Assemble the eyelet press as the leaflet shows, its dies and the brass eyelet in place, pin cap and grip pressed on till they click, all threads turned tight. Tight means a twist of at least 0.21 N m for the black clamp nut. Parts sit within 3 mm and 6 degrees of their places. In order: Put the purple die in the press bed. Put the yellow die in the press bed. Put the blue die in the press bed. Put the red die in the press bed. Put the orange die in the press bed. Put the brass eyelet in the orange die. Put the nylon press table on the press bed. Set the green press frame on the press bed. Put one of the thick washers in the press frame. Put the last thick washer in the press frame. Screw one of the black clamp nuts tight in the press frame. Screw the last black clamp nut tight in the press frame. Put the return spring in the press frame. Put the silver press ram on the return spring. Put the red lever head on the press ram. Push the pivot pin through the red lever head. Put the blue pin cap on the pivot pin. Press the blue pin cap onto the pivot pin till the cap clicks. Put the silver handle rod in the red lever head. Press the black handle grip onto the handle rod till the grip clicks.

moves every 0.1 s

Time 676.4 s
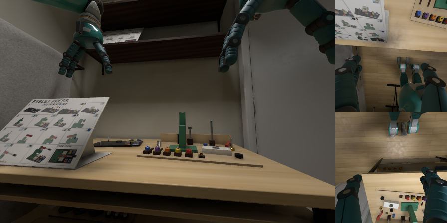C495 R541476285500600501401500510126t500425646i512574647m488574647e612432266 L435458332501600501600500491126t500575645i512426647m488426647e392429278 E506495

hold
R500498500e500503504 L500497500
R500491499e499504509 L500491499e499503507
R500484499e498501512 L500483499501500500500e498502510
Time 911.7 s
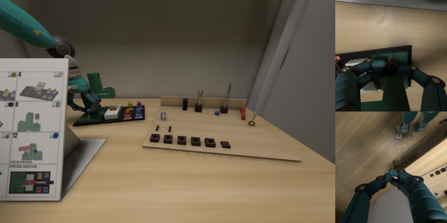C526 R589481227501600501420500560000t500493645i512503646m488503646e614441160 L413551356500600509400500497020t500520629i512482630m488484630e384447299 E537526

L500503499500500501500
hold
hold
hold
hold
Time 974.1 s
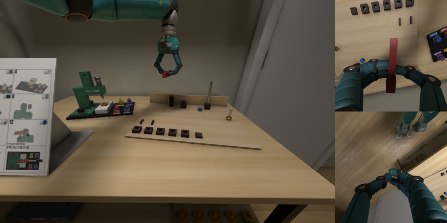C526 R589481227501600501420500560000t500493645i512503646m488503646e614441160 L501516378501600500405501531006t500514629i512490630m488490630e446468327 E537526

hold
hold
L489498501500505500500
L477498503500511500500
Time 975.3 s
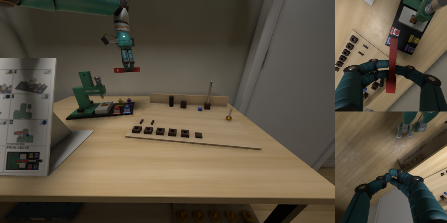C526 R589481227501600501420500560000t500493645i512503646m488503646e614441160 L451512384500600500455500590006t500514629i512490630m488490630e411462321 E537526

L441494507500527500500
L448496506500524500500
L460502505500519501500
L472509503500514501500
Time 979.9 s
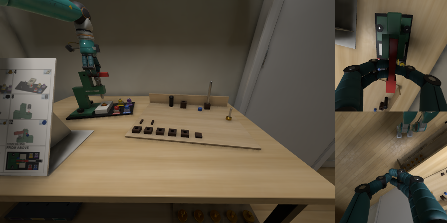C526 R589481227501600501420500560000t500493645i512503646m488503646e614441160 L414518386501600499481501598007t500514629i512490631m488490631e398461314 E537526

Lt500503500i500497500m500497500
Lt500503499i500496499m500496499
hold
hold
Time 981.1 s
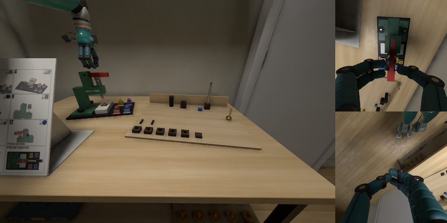C526 R589481227501600501420500560000t500493645i512503646m488503646e614441160 L413510386501600499481501598021t500520630i512482630m488482630e399458314 E537526

hold
hold
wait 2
Le500493498
hold
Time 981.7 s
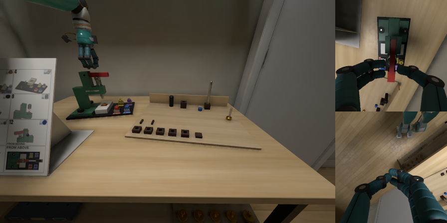C526 R589481227501600501420500560000t500493645i512503646m488503646e614441160 L413510386500600499481501598021t500520630i512482630m488482630e399457314 E537526

Le501491499
Le502489499
L500499501
Le502492499
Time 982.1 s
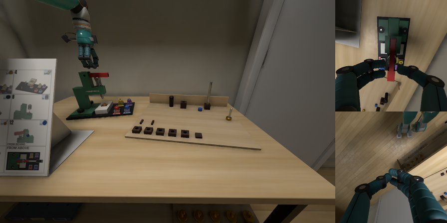C526 R589481227501600501420500560000t500493645i512503646m488503646e614441160 L413510386501600499481502598021t500520630i512482630m488482630e399453313 E537526

hold
Le502491499
hold
Le503489499
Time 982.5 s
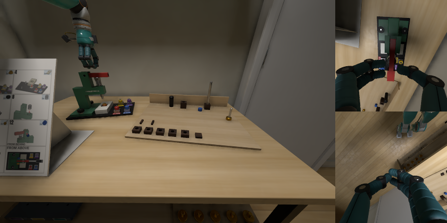C526 R589481227501600501420500560000t500493645i512503646m488503646e614441160 L413510386501600499481501598021t500520630i512482630m488482630e400450313 E537526

hold
L502499500501501500500t500505500i500495501m500495501e500492498
L507500497503506499500t500508500i500492500m500492500e493492494
L516500495507512497500t500507500
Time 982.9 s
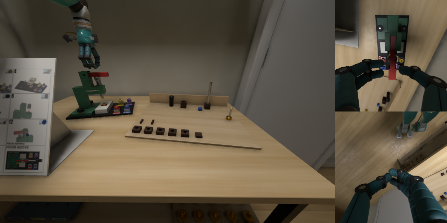C526 R589480227501600501420500560000t500493645i512503646m488503646e614441160 L416510385502600502487498599031t500525630i512477631m488477631e400446312 E537526

L527500492512520496500
L537501490517527496500i500498500
L542500488520531498500
L543500488520531500500
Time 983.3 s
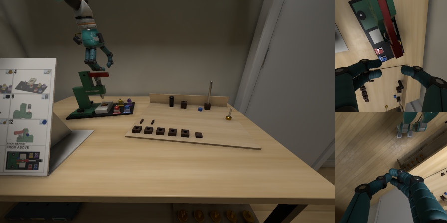C526 R589481227501600501420500560000t500493645i512503646m488503646e614441160 L432510382510596525526473593036t500527630i512474630m488474630e390444304 E537526

L544501488521530501500
L546502487522529503500
L549501486523529505500
L552501486523527507500
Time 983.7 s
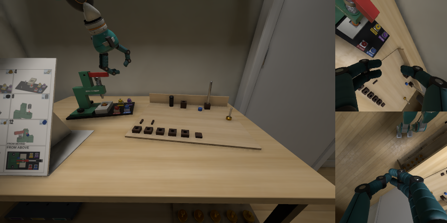C526 R589481227501600501420500560000t500493645i512503646m488503646e614441160 L452510377520585549563450560036t500527630i512474630m488474630e387443300 E537526

L557502485523525508500
L561502484523524510500
L562501484524522511500e526505524
L561501485524520511500e534507530
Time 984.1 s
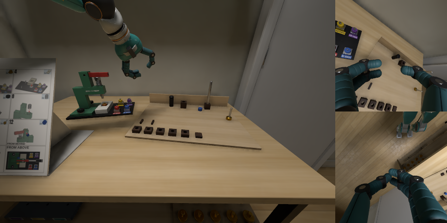C526 R589481227501600501420500560000t500493645i512503646m488503646e614441160 L479510370528568568585449516036t500527630i512474630m488474630e394445307 E537526

L562500486524518513500e541513532
L561502485524517514500e548518532
L563501485525516515500e557519531
L560502484523513513500e563511525
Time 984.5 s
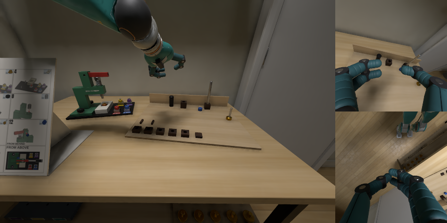C526 R589480228501600501420500560000t500493645i512503646m488503646e614441160 L506510364534548581593470479036t500527630i512474630m488474630e414451321 E537526

L546509483513509508500e561489515
L525505489506505503500e551462502
L504502500503501503500e545450492
L496493508504499502500e535455488
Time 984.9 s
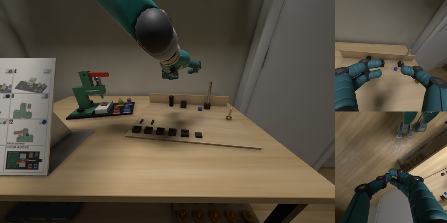C526 R589480227501600501420500560000t500493645i512503646m488503646e614441160 L515511361537541583593478470036t500527630i512474630m488474630e438439323 E537526

L498495506504499502500e525474491
L503502501502500503500e519490496
L506501499502500502500e517494497
L506503498502500502500
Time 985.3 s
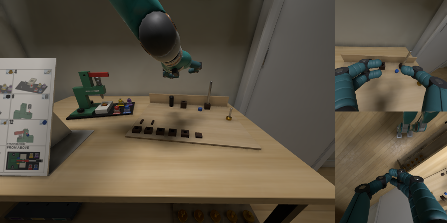C526 R589481227501600501420500560000t500493645i512503646m488503646e614441160 L517511362536539585593482469036t500527630i512474630m488474630e447432320 E537526

L507500498503501502500
L507502498502501502500
L507501498502501501500
L507501498502501501500
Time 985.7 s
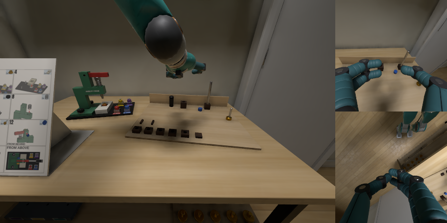C526 R589481227501600501420500560000t500493645i512503646m488503646e614441160 L520511361536537586593485467036t500527630i512474630m488474630e451433320 E537526

L507501498502501502500
L507501498503501502500
L507501499503501502500
L506502499
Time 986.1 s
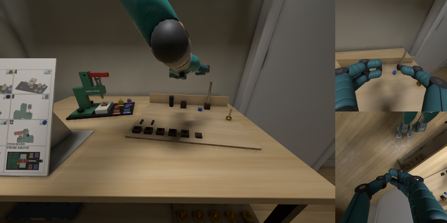C526 R589481227501600501420500560000t500493645i512503646m488503646e614441160 L523512361536534587593489465036t500527630i512474630m488474630e455434320 E537526

L506502498502501501500
L512505497504501502500
L531516493507502505500
L547528489508503506500
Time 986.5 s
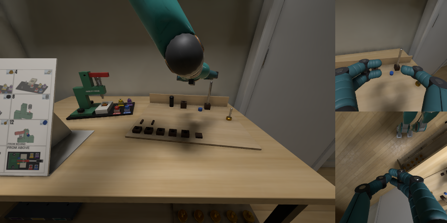C526 R589481227501600501420500560000t500493645i512503646m488503646e614441160 L533517358537530588593497462036t500527630i512474630m488474630e465438320 E537526

L551538488505502504500
L547542489502501502500
L544545489
L543544489e541545479
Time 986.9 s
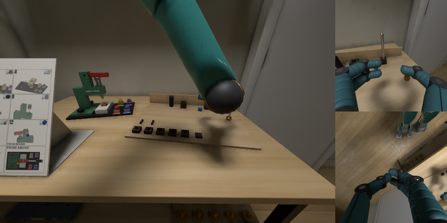C526 R589481227501600501420500560000t500493645i512503646m488503646e614441160 L553535354537528589592501462036t500527630i512474630m488474630e485457315 E537526

L541542489e537541475
L536537492e528540477
L526532497e517536482
L517527502e510530486
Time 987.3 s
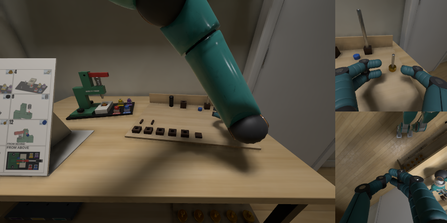C526 R589481227501600501420500560000t500493645i512503646m488503646e614441160 L566550351537528589592501462036t500527630i512474630m488474630e498475305 E537526

L509517505
L503511504
L501505502
hold
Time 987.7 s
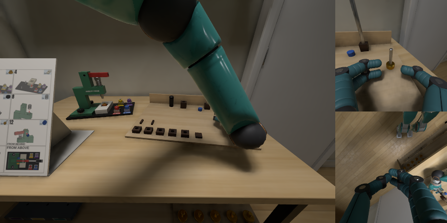C526 R589481227501600501420500560000t500493645i512503646m488503646e614441160 L568554353537528589592500461036t500527630i512474630m488474630e499481303 E537526

hold
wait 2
L501501505501500499500
L503503511
L506506516
